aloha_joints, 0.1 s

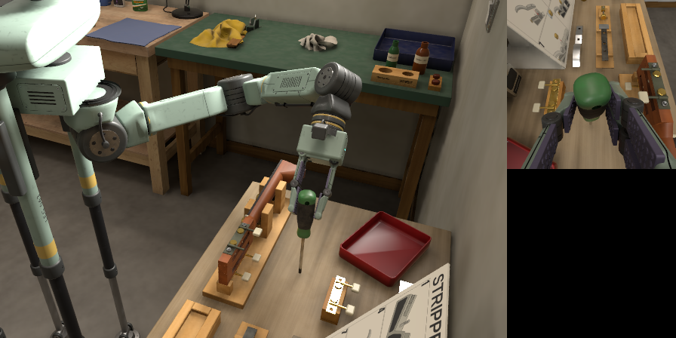R joints -34 93 66 88 53 83 47, 704 -246 167, -21 -69 -70, -95 30 -1, 34. Torso joints 618. Base. Camera 626 -892 689, -3 82 -57, 100 5 3
[-0.594, 1.628, 1.156, 1.543, 0.920, 1.441, 0.816, 0.28, 0.618, 0.000, 0.000, 0.000]

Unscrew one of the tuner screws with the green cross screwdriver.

[-0.551, 1.730, 1.198, 1.517, 0.964, 1.506, 0.780, 0.24, 0.617, 0.000, 0.000, 0.000]
